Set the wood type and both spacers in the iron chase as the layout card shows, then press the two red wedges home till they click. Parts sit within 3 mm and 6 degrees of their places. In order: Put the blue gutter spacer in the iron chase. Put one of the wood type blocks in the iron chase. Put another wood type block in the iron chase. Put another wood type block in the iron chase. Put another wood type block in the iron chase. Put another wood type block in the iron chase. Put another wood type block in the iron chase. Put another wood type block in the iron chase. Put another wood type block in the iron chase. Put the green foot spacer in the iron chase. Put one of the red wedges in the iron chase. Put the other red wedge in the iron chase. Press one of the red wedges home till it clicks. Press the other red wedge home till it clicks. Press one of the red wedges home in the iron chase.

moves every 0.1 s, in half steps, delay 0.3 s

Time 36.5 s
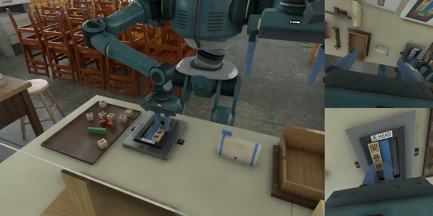C533 R497624408499600500409500542023e439549452 L559551356500600500409500542110e623507393

R500500500500500500512
hold
hold
hold
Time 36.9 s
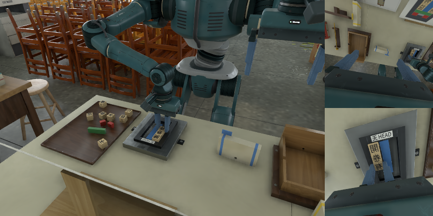C533 R497625408499600500409500542023e439549452 L559551356500600500409500542110e623507393

hold
R498490499
R497476501
R481470512
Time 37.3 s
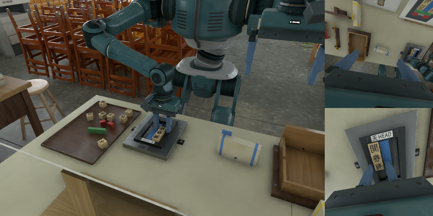C533 R497625408499600500409500542035e439549452 L559551356500600500409500542110e623507393

R457476530500498500500
R432486543500496500500
R418494551501494498500
R412498554501492498500
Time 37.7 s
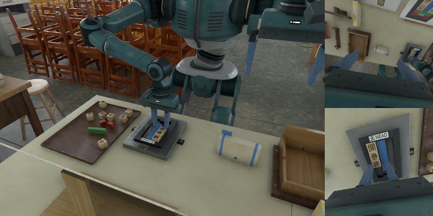C533 R493619411499600499409500541035e434546455 L559551356500600500409500542110e623507393

R412500554501492498500e446482582
R415502552502492501500e454482582
R422502549502494501500e462486580
R432508543500496500500e471492571
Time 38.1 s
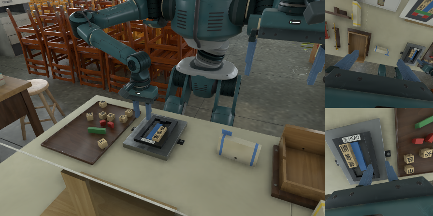C533 R474619422500600499407500537035e421543472 L559551356500600500409500542110e623507393

R445514534500496500500
R462518524
R481518512
R492516505
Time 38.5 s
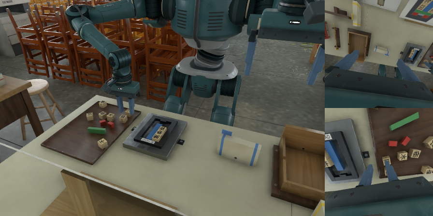C533 R458621432500600499405500533035e415541488 L559551356500600500409500542110e623507393

hold
hold
R500500500
hold
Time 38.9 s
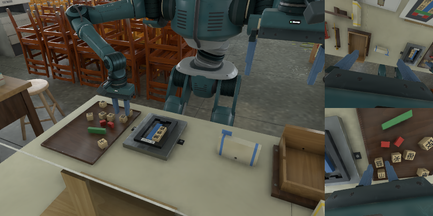C533 R457623433500600500405500533035e414542490 L559551356500600500409500542110e623507393

hold
R499508502
R501516503500498500500
R501522503
R502522501
R500516500
R500510500
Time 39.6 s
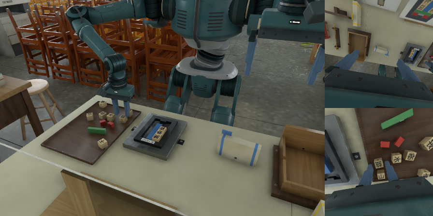C533 R457626434500600500405500532035e414543490 L559551356500600500409500542110e623507393

hold
R500502500
hold
hold
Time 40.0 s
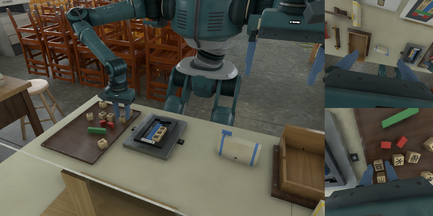C533 R457629434500600500405500532035e415544489 L559551356500600500409500542110e623507393

R500500500500500500478
hold
hold
hold
hold
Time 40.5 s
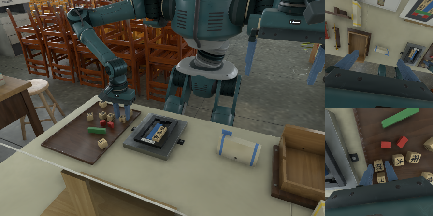C533 R457629434500600500405500532024e415544489 L559551356500600500409500542110e623507393

hold
R500490500
R500472500
R507456497500516500500
R517448491500544500500
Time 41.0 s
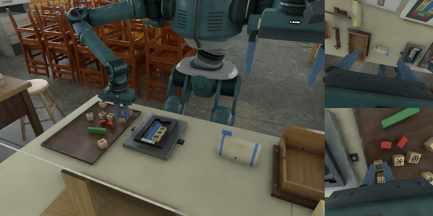C533 R457628434500600500405500532023e415544489 L559551356500600500409500542110e623507393

R526454488503566499500
R535466484500574500500
R538480483500578500500e511498467
R538490483500580500500e512500465
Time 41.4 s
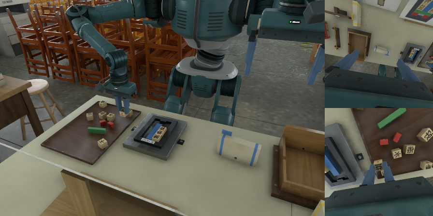C533 R460618432500600500418500557023e414542488 L559551356500600500409500542110e623507393

R536496482500580500500
R535500484500580500500
R533500484500580500500
R533500484500580500500
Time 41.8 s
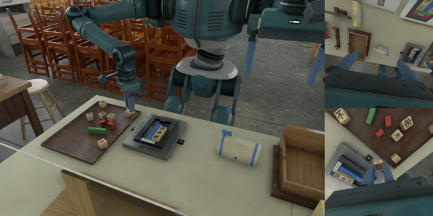C533 R468615429500600500463500593023e417542481 L559551356500600500409500542110e623507393

R534500485500580500500
R533500484499580502500
R533502484499580502500
R533500484500580500500e516508473
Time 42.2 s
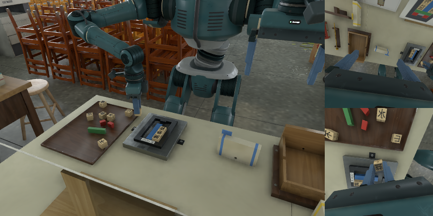C533 R476615425500600500528500596023e420546475 L559551356500600500409500542110e623507393

R533500487500580500500
R534500485500580500500
R535500484500580500500
R534500483499580502500
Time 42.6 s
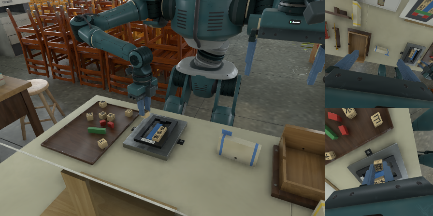C533 R483615422500600500572500569023e424548469 L559551356500600500409500542110e623507393

R536502482499580502500
R541502482500580500500
R545504480500578500500
R546510478500576500500
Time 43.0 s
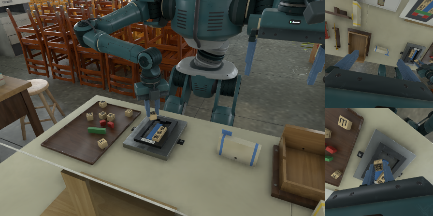C533 R490616419500600500599500517023e430552463 L559551356500600500409500542110e623507393

R535518484497560501500
R518522492498536499500
R504520498500516500500
R500512500
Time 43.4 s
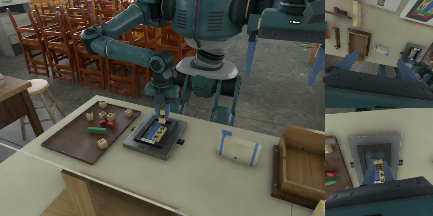C533 R499618415500600500594500465023e437558457 L559551356500600500409500542110e623507393

R500504500
hold
hold
hold
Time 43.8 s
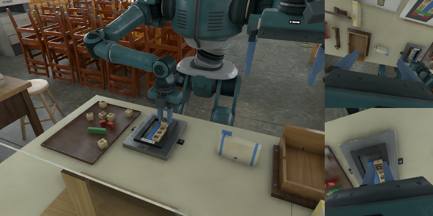C533 R500621414500600500591500458023e438559457 L559551356500600500409500542110e623507393

R500502500
R500508500497500501500
R500512500
R498510499498500499500
R498510496
R499512495
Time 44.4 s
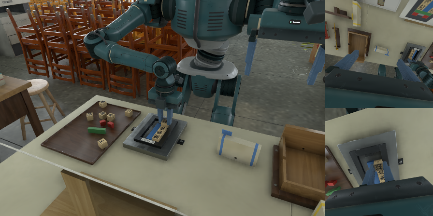C533 R500622414500600499591500458023e438560457 L559551356500600500409500542110e623507393

R499510497
R501508498
R500506500
hold
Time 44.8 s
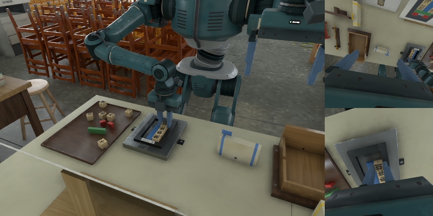C533 R500624414500600499591499458023e438561457 L559551356500600500409500542110e623507393

hold
R498500499500500500512
hold
hold
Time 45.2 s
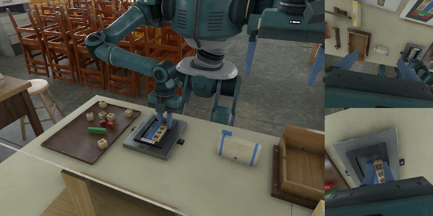C533 R500625413500600499591499458023e438561457 L559551356500600500409500542110e623507393

R500500500
R500494500
R499478502
R485468505500504500500
R456474516500510500500
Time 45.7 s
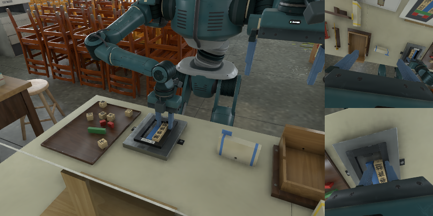C533 R500625413500600499591499458035e438561457 L559551356500600500409500542110e623507393

R427484524500518500500
R410492530500524500500e442482566
R402498532502530501500e443478573
R399500533502534501500
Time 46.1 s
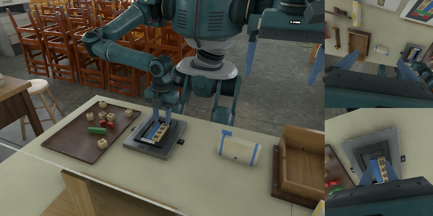C533 R493619416500600498589499454035e431558463 L559551356500600500409500542110e623507393

R401500534502536501500
R402500535501536498500
R401500534500538500500
R399500533502538501500
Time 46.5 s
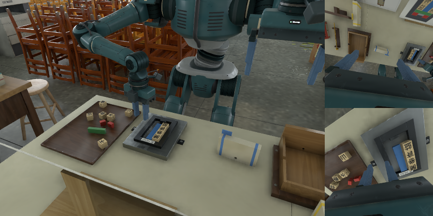C533 R472619422500600499576500435035e420554480 L559551356500600500409500542110e623507393

R401500534502536501500
R401500534500536500500
R402502532500534500500
R410502530500528500500
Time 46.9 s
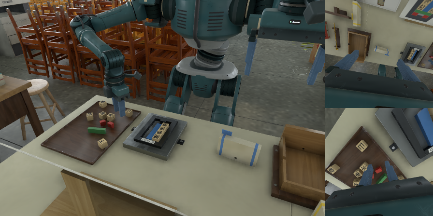C533 R448619431500600500552500414035e414550497 L559551356500600500409500542110e623507393

R421506527500522500500
R436512522500516500500
R454518515502510501500
R474520508502506501500
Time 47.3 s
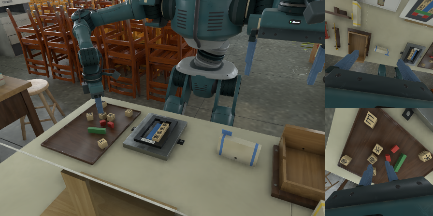C533 R430619437500600500534500406035e413547509 L559551356500600500409500542110e623507393

R489518503
R497510501
R500504500
hold
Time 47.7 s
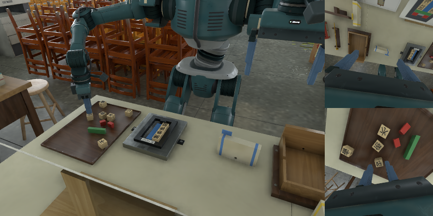C533 R422623439500600500527500404035e413548512 L559551356500600500409500542110e623507393

hold
hold
R499506497
R498514496e500498493
R498520499
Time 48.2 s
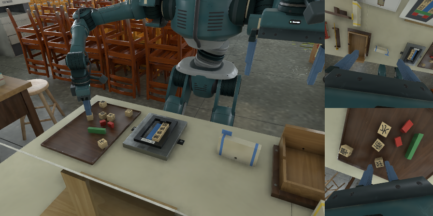C533 R421624439500600500527500404035e413548511 L559551356500600500409500542110e623507393

R498520499
R502518501
R500512500
hold
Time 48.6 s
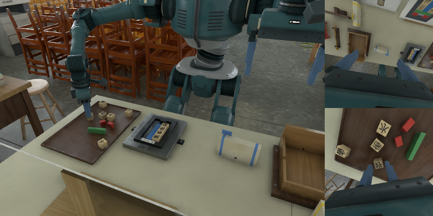C533 R421627439500600500527500404035e413548510 L559551356500600500409500542110e623507393

hold
hold
R500500500500500500478
hold
hold
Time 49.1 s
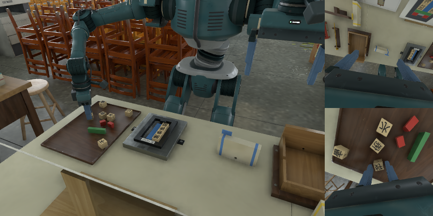C533 R421629439500600500527500404035e413549510 L559551356500600500409500542110e623507393

hold
hold
hold
R500490500
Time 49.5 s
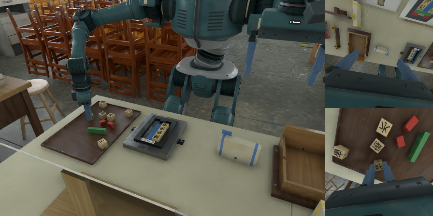C533 R421629439500600500527500404023e413549510 L559551356500600500409500542110e623507393

R500474500
R510454494500496500500
R525438485500488500500
R548444470502480501500
R575464456504472500500
R591484445504466500500
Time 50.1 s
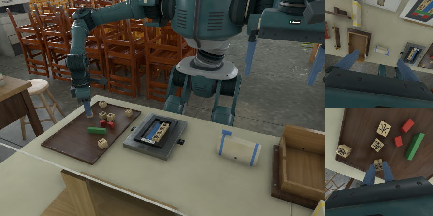C533 R423620438500600500531500405023e412546510 L559551356500600500409500542110e623507393

R595494442503460502500e515512409
R595500442505456503500
R594500444504456505500
R595500442502456504500
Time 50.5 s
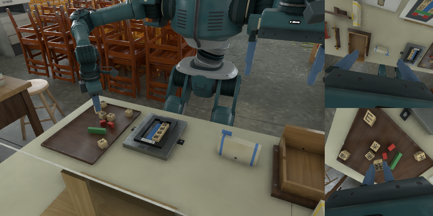C533 R441615427498600503553503415023e414549495 L559551356500600500409500542110e623507393

R595500442503458502500
R592500443503460502500
R587502447501466503500
R577506453501472503500
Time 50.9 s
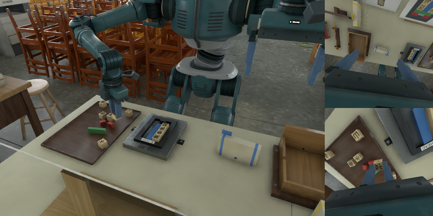C533 R459615416495600505575507434023e422552474 L559551356500600500409500542110e622507393

R563510461501480503500
R543516474499488502500
R521522489500494500500
R504520498
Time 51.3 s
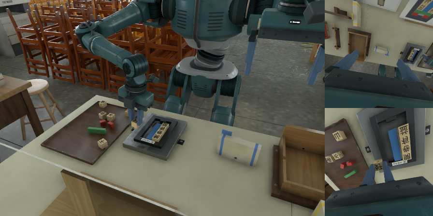C533 R477616405491599505588510454023e434553458 L559551356500600500409500542110e623507393

R497512501
hold
hold
hold
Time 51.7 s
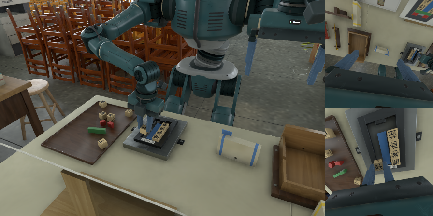C533 R481620403491599505590510458023e436555456 L559551356500600500409500542110e623507393

hold
R501502498
R499506497
R499508497500498500500
R502508497
R503506495
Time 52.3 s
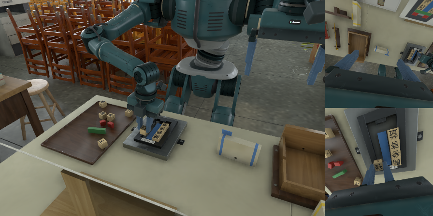C533 R481620403491599505590510457023e436556456 L559551356500600500409500542110e623507393

R505502496
R505502496498500499500
R505502496
R502504497499500497500
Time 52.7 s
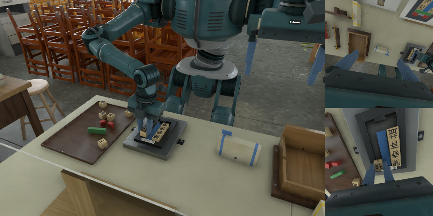C533 R481622402491599505590510458023e437556456 L559551356500600500409500542110e623507393

R501506498497500493500
R499510497494500490500
R499512497494500490500
R499510497494500490500
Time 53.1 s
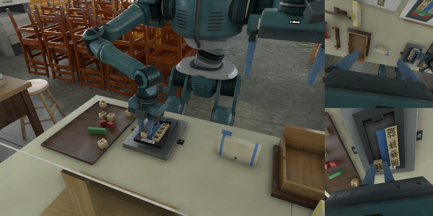C533 R482622401493600503590508458023e437557456 L559551356500600500409500542110e623507393

R499506497495500492500
R499504497
hold
hold
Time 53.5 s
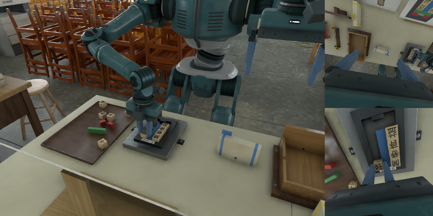C533 R482624402500600500591500458023e435558459 L559551356500600500409500542110e623507393

R500500500500500500500
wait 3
R500500500500500500512
hold
hold
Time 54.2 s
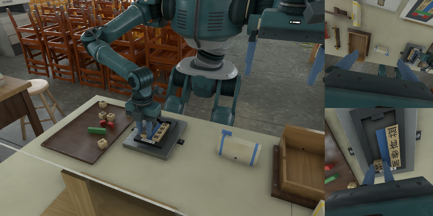C533 R482624402500600500591500458023e434558460 L559551356500600500409500542110e623507393

hold
hold
R500490500
R497474501
R484470519498502499500
